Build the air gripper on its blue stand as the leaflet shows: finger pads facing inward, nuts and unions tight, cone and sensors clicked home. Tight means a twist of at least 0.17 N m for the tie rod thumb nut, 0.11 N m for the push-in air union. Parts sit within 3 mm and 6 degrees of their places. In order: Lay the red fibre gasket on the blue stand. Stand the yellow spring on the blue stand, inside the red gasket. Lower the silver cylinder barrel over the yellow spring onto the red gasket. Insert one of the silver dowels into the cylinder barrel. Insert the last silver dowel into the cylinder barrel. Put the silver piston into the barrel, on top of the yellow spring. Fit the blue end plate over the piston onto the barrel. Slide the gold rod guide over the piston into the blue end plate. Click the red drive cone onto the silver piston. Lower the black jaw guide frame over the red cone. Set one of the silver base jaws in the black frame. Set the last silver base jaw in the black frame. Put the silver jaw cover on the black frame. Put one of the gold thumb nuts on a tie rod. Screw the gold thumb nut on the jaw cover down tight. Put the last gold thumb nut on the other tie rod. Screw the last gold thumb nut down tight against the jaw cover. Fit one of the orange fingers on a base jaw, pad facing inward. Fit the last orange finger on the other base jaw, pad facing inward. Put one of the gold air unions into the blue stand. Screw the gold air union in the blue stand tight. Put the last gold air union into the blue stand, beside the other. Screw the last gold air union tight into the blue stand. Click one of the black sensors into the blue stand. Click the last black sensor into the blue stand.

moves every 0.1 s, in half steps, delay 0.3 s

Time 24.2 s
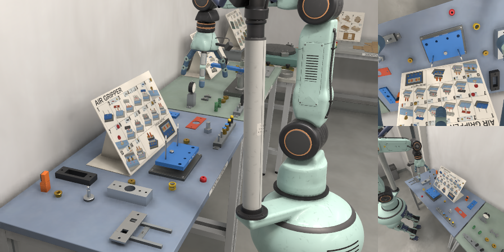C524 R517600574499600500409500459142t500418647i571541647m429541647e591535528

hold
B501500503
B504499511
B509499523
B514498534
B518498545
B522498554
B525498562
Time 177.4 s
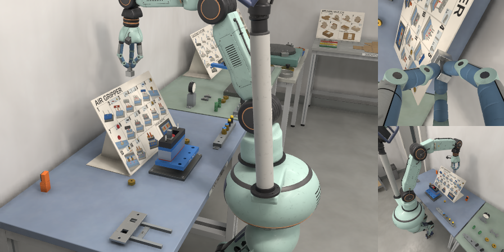C524 R450609630495600504413493548008t500490645i512506646m489506646e528545584

R527536482
R538548473500498498500
R554562462500496496500
R563562452498494496500
R567554445498494496500
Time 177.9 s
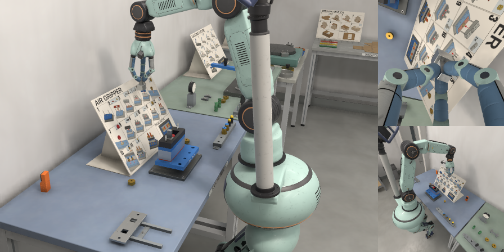C524 R461620622495600503412494548008t500491645i511506646m489507647e538540578

R561540446498494496500
R553526450498494494500t500508496i483494490m517493490
R538514461498494494500
R530510470498496496500
R538514461498494496500
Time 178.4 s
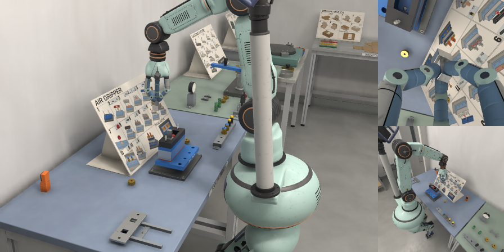C524 R477635609498600502410498544008t500491645i511506646m489507647e548537572

R549520449496492494500
R547528451496492494500
R536532464
R519528481498498496500
R506520494
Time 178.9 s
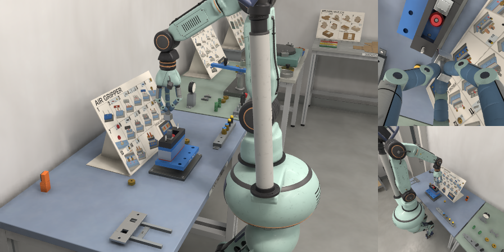C524 R488640597502600500408502538008t500490645i511506646m489507647e556535568

R500512498
R500506500
hold
hold
hold
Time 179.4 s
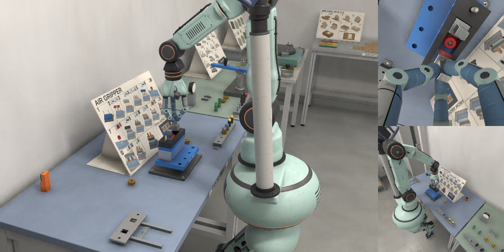C524 R493647592505600499407505536008t500490645i511506646m489507647e557535568

R500500500502500502500
R502504500506502504500t500507496i482495490m517494490
R502508500506502504500
R500510500
R498508500
R494504502
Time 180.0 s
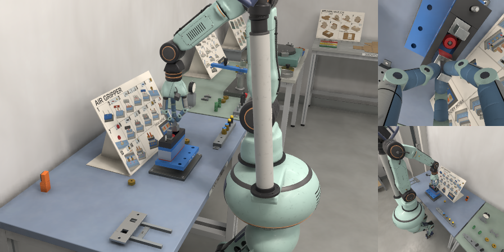C524 R493648592504600501407503536008t500490645i511506646m489507647e557535568

R496502502502500504500
R502502500503500510500
R508504497505500512500
R510506497505500514500
R510508497505500514500
